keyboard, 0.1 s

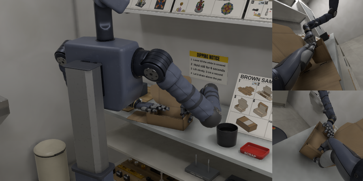R 230 841 1740, -8 99 6, -87 -10 47, 1, tips 14 33 125, 18 51 122, 7 46 61, -11 43 56, -22 41 51. L 63 879 1826, 45 80 -38, -74 58 34, 28, tips 50 -106 74, 26 -143 96, 4 -153 102, -18 -145 97, -40 -122 85. Base. Camera 878, -2 36 93, 100 4 0

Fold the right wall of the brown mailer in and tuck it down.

R> f1 x1
